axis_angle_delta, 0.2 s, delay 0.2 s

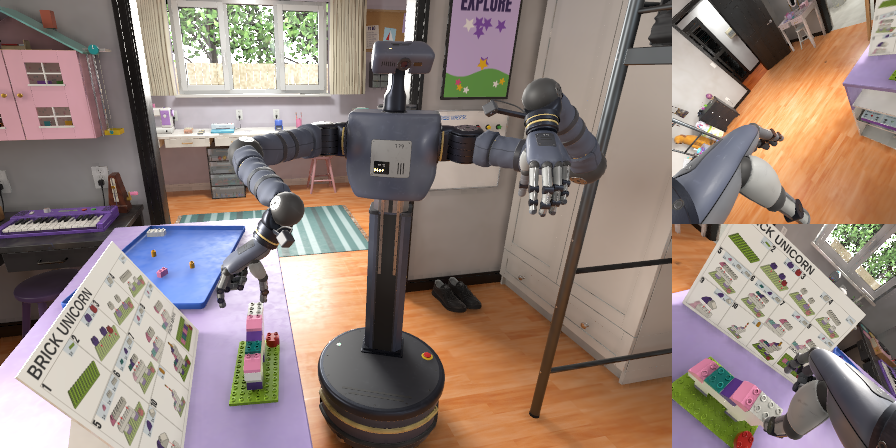R 668 -267 148, 1 0 -100, 45 -89 1, 47, tips 15 5 125, 15 91 125, 6 44 75, -10 40 66, -22 39 60. L 526 310 372, 0 0 -100, -100 0 0, 96, tips 15 12 123, 21 -106 124, 4 -106 125, -13 -107 122, -28 -104 102. Base. Camera 1354 74 614, -91 -18 -36, -20 98 0

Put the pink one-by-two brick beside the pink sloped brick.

right position: -5.2 -7.6 0.8; rotation: 0.02 0.01 1.00 15.5; gripper: 3.4; thumb: 0.0 0.8 0.0; index: 0.0 -1.2 0.0; middle: 0.0 0.0 0.0; ring: 0.0 0.0 -0.1; little: 0.1 0.0 0.0
left position: -0.1 -0.1 0.1; rotation: 0.70 -0.71 -0.06 0.1
base: 0.0 0.0 0.0
